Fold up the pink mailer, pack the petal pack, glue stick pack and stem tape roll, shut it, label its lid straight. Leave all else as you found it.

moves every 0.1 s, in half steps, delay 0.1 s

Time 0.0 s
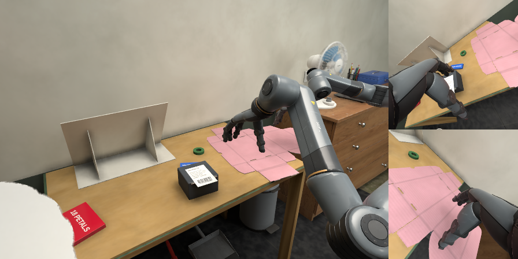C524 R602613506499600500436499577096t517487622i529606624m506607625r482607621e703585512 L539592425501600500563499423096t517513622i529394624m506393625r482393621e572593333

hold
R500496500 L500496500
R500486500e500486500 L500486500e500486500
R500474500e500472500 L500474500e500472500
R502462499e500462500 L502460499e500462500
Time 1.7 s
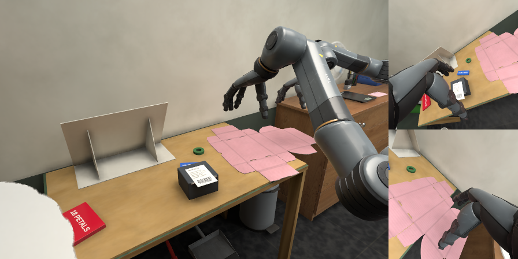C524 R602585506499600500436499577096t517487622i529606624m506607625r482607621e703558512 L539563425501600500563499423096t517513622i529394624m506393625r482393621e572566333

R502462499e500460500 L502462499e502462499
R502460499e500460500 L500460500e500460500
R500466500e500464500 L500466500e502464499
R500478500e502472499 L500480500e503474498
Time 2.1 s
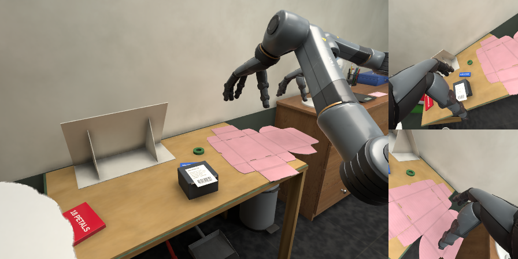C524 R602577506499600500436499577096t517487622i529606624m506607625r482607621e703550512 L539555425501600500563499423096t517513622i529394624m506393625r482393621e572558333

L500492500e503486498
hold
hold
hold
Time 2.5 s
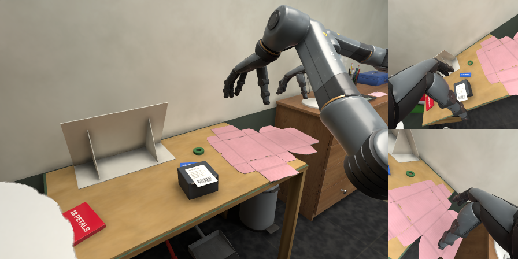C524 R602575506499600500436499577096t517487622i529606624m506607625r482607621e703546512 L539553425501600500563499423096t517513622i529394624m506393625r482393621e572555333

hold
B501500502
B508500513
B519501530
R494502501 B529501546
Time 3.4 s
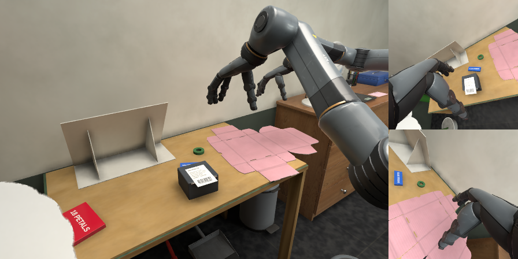C524 R577576502500600500426500567096t517487622i529606623m506607625r482607621e677546522 L525554414501600500574499432096t517513622i529394623m506393625r482393621e573555326

R515492498 B500500498
B501500500
B503500504
B504500507
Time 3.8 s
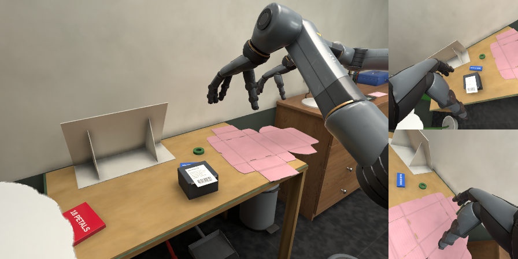C524 R577574501499600500425499567096t517487622i529606623m506607625r482607621e675546523 L527553412500600500574500433096t517513622i529394624m506393625r482393621e572555326

B505500509
L503496498 B506500510
B506500511
B507500512
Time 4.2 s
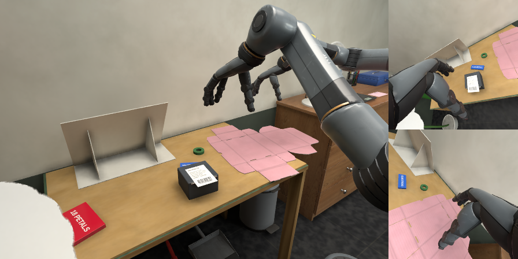C524 R572575500499600500424499565096t517487622i529606623m506607625r482607621e669546525 L524553410501600500576499435096t517513622i529394624m506393625r482393621e572555325

B508500513
B509500513
B509500514
B509500515
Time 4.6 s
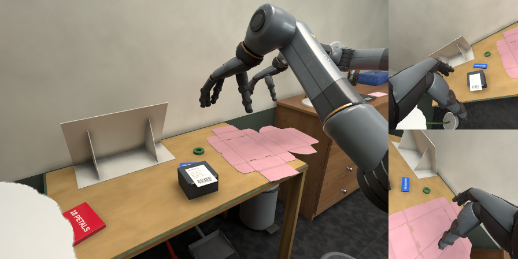C524 R566575499499600500422500562096t517487622i529606623m506607625r482607621e664546526 L521553407501600500578499437096t517513622i529394624m506393625r482393621e573555324

B510500516
B511500516
B511500516
B510500517
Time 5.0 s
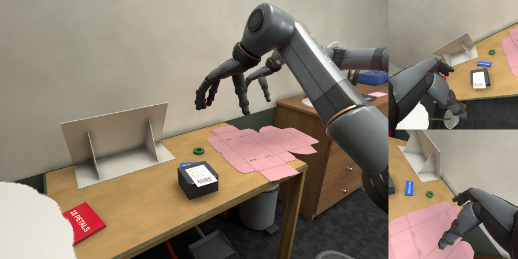C524 R559575496499600500419499559096t517487622i529606623m506607625r482607621e655546528 L518553403501600500581499441096t517513622i529394623m506393625r482393621e573555322

B511500517
B511500517
B511500516
B510500516
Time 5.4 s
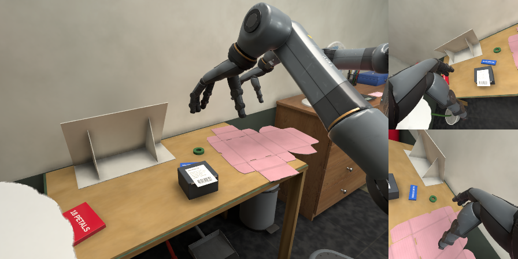C524 R549575493499600500416499554096t517487622i529606623m506607625r482607621e642546530 L514553397501600500584499446096t517513622i529394624m506393625r482393621e574555319

B510500516
B510500516
B510500515
B509500514
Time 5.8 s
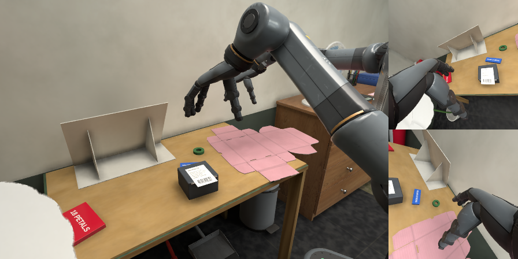C524 R543575490499600500414499550096t517487622i529606623m506607625r482607621e635546531 L511553393501600500586499449096t517513622i529394623m506393625r482393621e574555317

B509500513
B508500513
B508500512
B507500510
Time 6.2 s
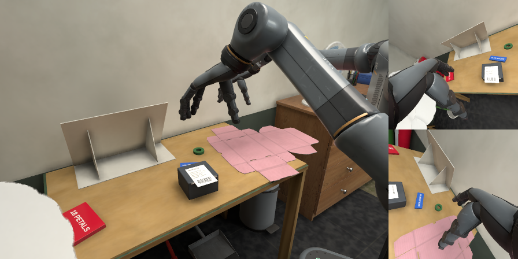C524 R536575487499600500412500547096t517487622i529606623m506607625r482607621e627546531 L508553388501600500588499453096t517513622i529394623m506393625r482393621e575555316

B506500508
B504500507
B504500507
B503500505
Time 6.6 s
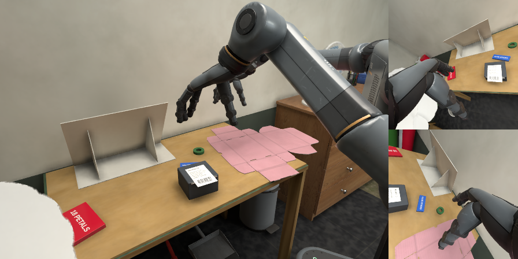C524 R531575484499600500410500544096t517487622i529606623m506607625r482607621e620546532 L507553385501600500590499455096t517513622i529394624m506393625r482393621e575555314

B502500504
hold
hold
hold
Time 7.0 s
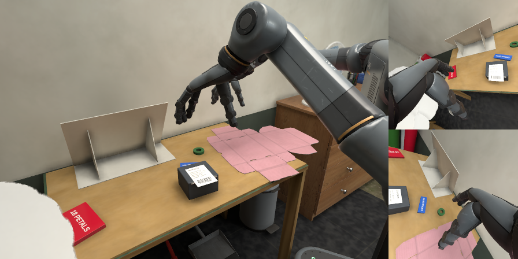C524 R530575483499600500410500543096t517487622i529606623m506607625r482607621e619546532 L506553384501600500590499456096t517513622i529394623m506393625r482393621e575555314

hold
hold
hold
hold
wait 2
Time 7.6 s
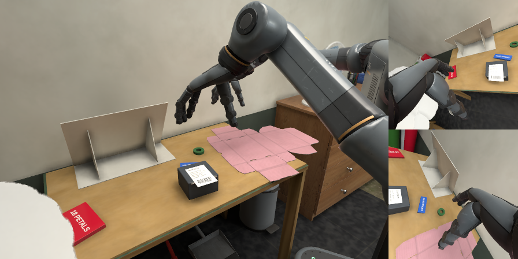C524 R530575483499600500410499543096t517487622i529606623m506607625r482607621e619546532 L506553384501600500590499456096t517513622i529394623m506393625r482393621e575555314

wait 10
Lm500509501r500504501
Lm500534493r502523500
Lm500555472r505557482
Li500501500m500548458r504559456
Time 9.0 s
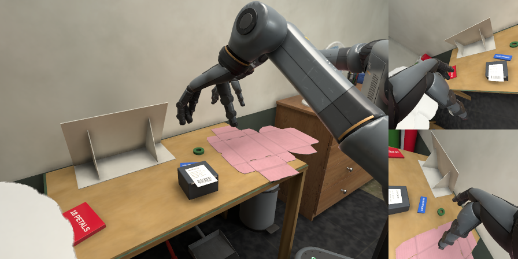C524 R530575483499600500410499543096t517487622i529606623m506607625r482607621e619546532 L506553384501600500590499456084t517513622i529394624m506431615r485424619e575555314

Lm500526463r502537451
hold
hold
Lm500500495r500500495
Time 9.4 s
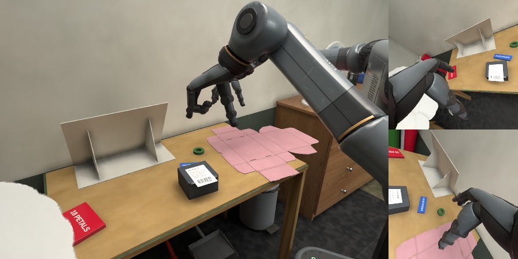C524 R530575483499600500410499543096t517487622i529606623m506607625r482607621e619546532 L506553384501600500590499456071t517513622i529395624m506456579r487460571e575555314

Lm500500496r500499496
Rm500491501r500497501
Rm500466493r502477499
Ri500499500m500445472r505443481
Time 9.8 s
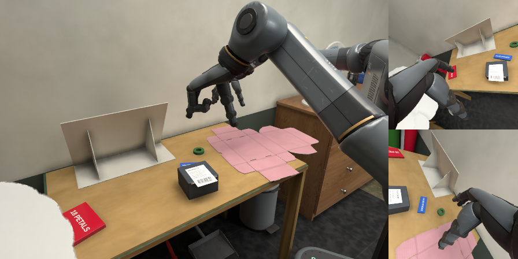C524 R530575483499600500410499543096t517487622i529606623m506601625r482604622e619546532 L506553384501600500590499456071t517513622i529395624m506456575r487459567e575555314

Rm500451458r504441456
Rm500474463r502463451
hold
Rm500498493r500499489
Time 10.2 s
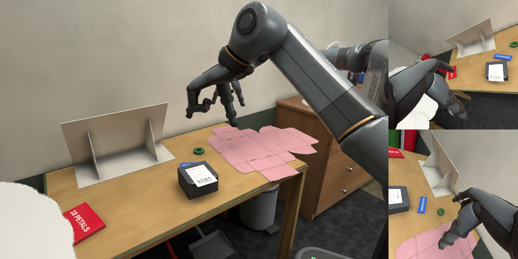C524 R530575483499600500410499543071t517487622i529605624m506544582r487540575e619546532 L506553384501600500590499456071t517513622i529395624m506456575r487459567e575555314

Rm500500495r500500495
R500504504t500504501i499491501r500501496 L498508513498506501500t500496501i499509501
R498518520500504500500t500509502i499486502 L495536551489524502500t500491502i499514502
R495532535499506498500t500510501i499485497r500500499 L493560583482544501500t500490501i499515497
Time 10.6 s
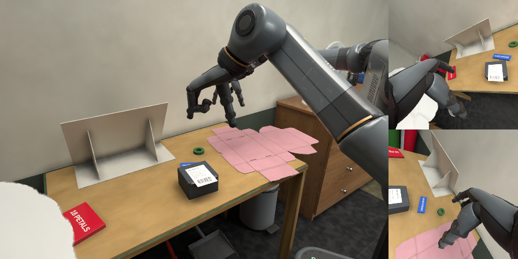C524 R530576484499600500410499543066t517490623i528599625m506544575r487540567e619546532 L506555386500600499588499453065t517510623i528401625m506456575r487459567e575554314

R492538542496508498500t500512500i499487491 L494564589479558500500t500488500i499513491
R492538542496510498500t500511495i499488486 L495558579478566501500t500489495i499512486
R493536539497512499500t500512488i499489488 L500552567478568501500t500488488i499511488
R494536538497514499500t500512485i499491493 L503548561478570501500t500488485i499509493
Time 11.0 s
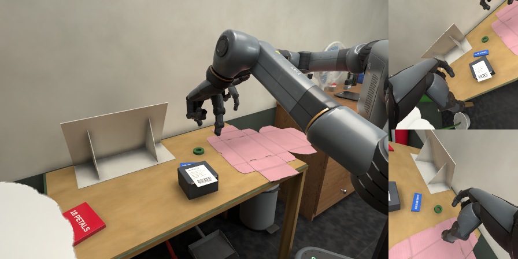C524 R529584493501600497413502549040t517505621i527579613m506544575r487540567e622548533 L505568403496598483560489421040t517495621i527421613m506456575r487459567e567551320

R494536538496514498500t500511489i500497498 L505546560477570500500t500489489i500503498
R495536540496514498500t500508496i500499500 L505544557478570499500t500492496i500501499
R494538541498514497500t500506501i499491498m500500498r500500499 L510546557480570498500t500494501i499509498m500500498r500500498
R493536539498514497500t500503499i500498500m500499500r500501500 L512546553482570497500t500497499i500502500m500499500r500501500
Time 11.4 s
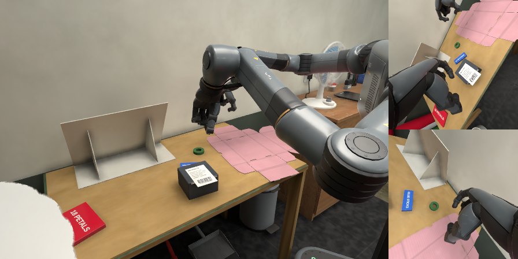C524 R527593502503600495420505559022t517519609i526572609m506544575r487540566e625552534 L506579416483594471507472404022t517481609i526428608m506456574r487459566e556554334

R494536538496516498500t501506497i500494498m500500499r500500499 L514546552484572496500t501493497i500506498m500500499r500500499
R495536540497516499500t500500499i500503501m500500501r500500501 L516544551484570496500t500500498i500497501m500500501r500500501
R495536540499516498500 L520544551484570496500
R494534538498514497500e499518494 L523544547484570496500
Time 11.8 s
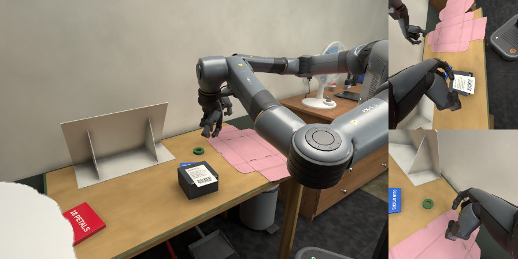C524 R526600511504600492427508568019t518521608i526571609m506544575r487540567e625554534 L510589427470591472457461418019t518478607i526429609m506456575r487460567e549557347

R494536538498514497500t500499500 L525546543485572495500
R494536541499516498500 L527546542487572494500
R493536539499516498500 L531544542488572491500
R494536538499514498500 L533544541488570491500
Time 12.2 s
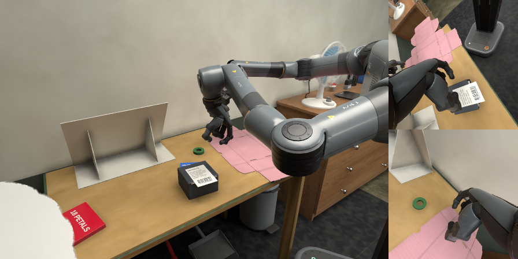C524 R525608519505599490436511576021t517521608i526572609m506544575r487540567e625557532 L515599437462591481421458456021t517480607i526428609m506456575r487460567e546559359

R495536540499514498500 L535544540489572490500
R495534540499516498500 L537544536489572490500e490490550
R494536538499516498500 L541544534489572490500e489482548
R494536538499514498500 L541544534491570489500e489476545
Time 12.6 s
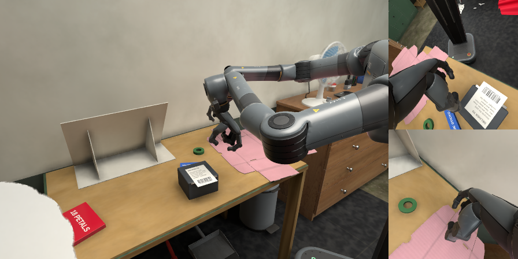C524 R524615526505599488444513582021t517521608i526572609m506544575r487540567e624558531 L522607444462592493408462501021t517480607i526428609m506456575r487460567e545559367

R493536539499514498500 L544544532492570486500e493484548
R493534539499516498500 L544542532494570485500e496484549
R494534541499516498500 L546542531495572484500e499488549
R494534538500514500500 L549544532495570484500e501488550
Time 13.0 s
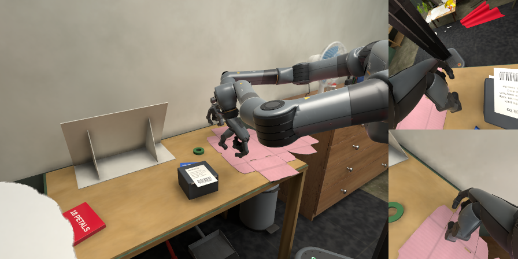C524 R522623535506599486454515587021t517521608i526572609m506544575r487540567e621560529 L532617452471596506418472550021t517480607i526428609m506456575r487460567e543555378

R494536538502512499500 L557548534495570484500e507502556
R493536539502510499500 L563554537496566486500e514516556
R494534541500508500500 L574562543498558485500
R494528534500506500500 L572558539500546488500
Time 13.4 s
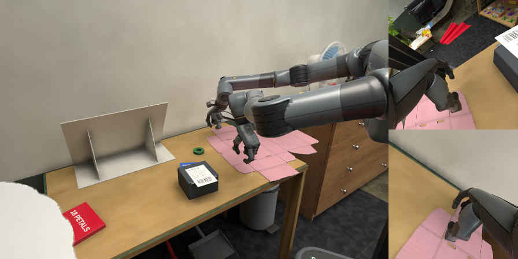C524 R521631543506599486461516591021t517521608i526572609m506544575r487540567e617562525 L545628459488598513450482585021t517480607i526428609m506456575r487460567e545556390

R497516518500504500500 L545534522500526493500
R499504505 L515510505
hold
hold
